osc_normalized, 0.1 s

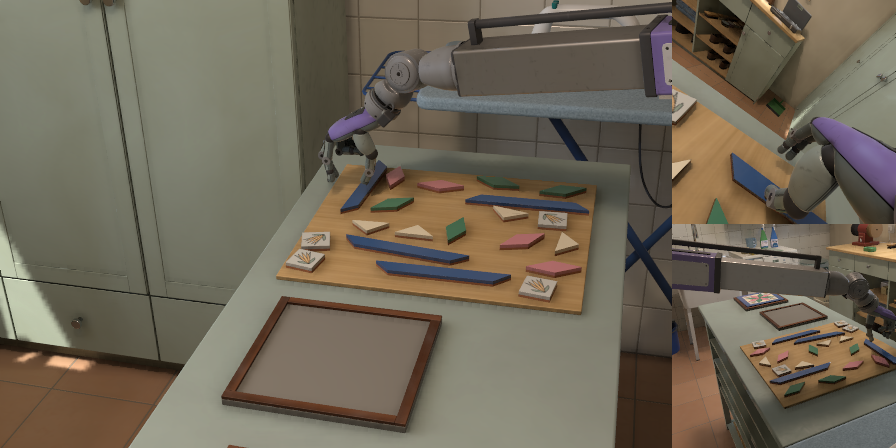R 896 -97 52, 0 0 -100, 100 3 0, 45, tips 15 17 122, 24 77 123, 6 77 123, -9 32 78, -18 32 71. Base. Camera 286 1359 814, 35 -80 -48, -92 -38 -4

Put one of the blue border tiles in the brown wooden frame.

[-0.015, -0.024, 0.004, 0.000, 0.000, 0.000, 0.04, 0.000, 0.000, 0.000, 0.000, 0.000, 0.000, 0.000, 0.000, 0.000, 0.000, 0.000, 0.000, 0.000, 0.000, 0.000, 0.000, 0.000, 0.000]
